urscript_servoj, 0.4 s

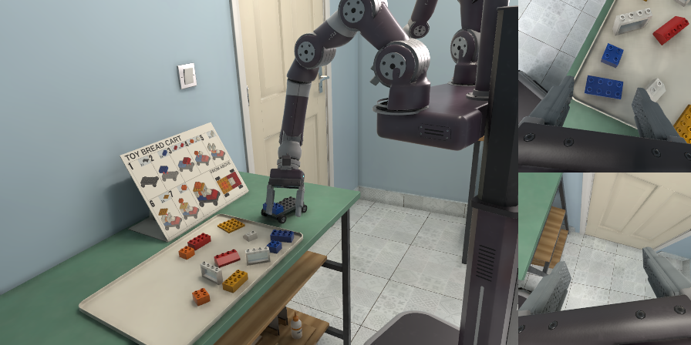R joints 23 3 23 128 116 26 5, 447 -257 383, 67 14 -73, 53 -78 34, 94. L joints 12 38 73 56 -56 41 -19, 317 365 86, -30 49 -82, 85 52 1, 76. Torso joints 816. Base. Camera -483 1069 611, 74 -58 -35, -64 -76 -9
servoj([0.3986, 0.0477, 0.4067, 2.2393, 2.0279, 0.4482, 0.0887]) # right
rq_move(0) # right
servoj([0.2058, 0.6601, 1.2780, 0.9728, -0.9698, 0.7147, -0.3247]) # left
rq_move(48) # left
set_torso([0.816])
set_base([0.000, 0.000, 0.0000])

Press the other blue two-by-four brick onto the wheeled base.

servoj([0.2371, 0.7259, 1.2794, 0.9201, -1.0180, 0.7020, -0.3077]) # left
set_base([0.000, 0.000, -0.0004])
